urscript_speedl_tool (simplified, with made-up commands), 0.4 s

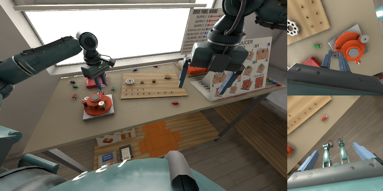R 181 205 260, 0 100 0, 97 0 -26, 110. L -208 321 418, 0 100 0, -48 0 -88, 23. Base. Camera 424, 0 68 73, 100 0 0

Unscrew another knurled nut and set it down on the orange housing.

right: speedl(in_tool([0.000, 0.000, 0.000, 0.00, 0.00, 0.00]), a=5)
right: rq_move(0)
left: speedl(in_tool([0.007, -0.021, 0.000, 0.00, -0.01, 1.71]), a=5)
left: rq_move(210)
set_base([0.000, 0.000, 0.000])
